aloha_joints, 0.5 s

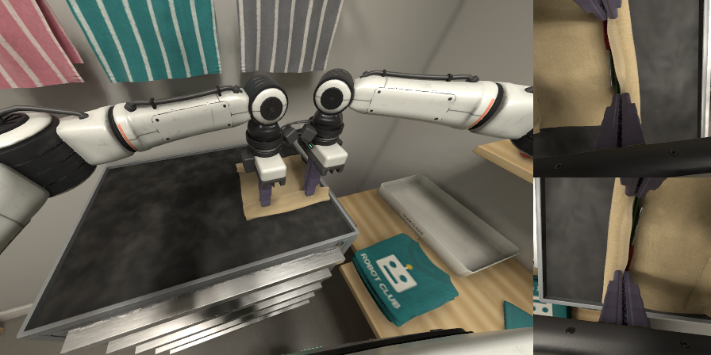R joints 99 40 -95 102 97 -89 -37, 456 -172 1000, 0 0 -100, 99 14 0, 2. L joints 92 4 -86 83 91 -94 -2, 436 -46 1000, 0 1 -100, -99 -14 0, 2. Torso joints 401. Base. Head -8 45. Camera 151 -11 1372, 70 -10 -71, -14 -99 0
[1.603, 0.068, -1.505, 1.449, 1.592, -1.648, -0.043, 0.02, 1.725, 0.705, -1.665, 1.787, 1.691, -1.552, -0.641, 0.02, 0.401, 0.000, 0.000, 0.000, -0.139, 0.787]

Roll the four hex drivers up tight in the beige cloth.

[1.597, 0.067, -1.519, 1.424, 1.583, -1.632, -0.069, 0.02, 1.711, 0.691, -1.670, 1.757, 1.677, -1.540, -0.656, 0.02, 0.401, 0.000, 0.000, 0.000, -0.139, 0.784]
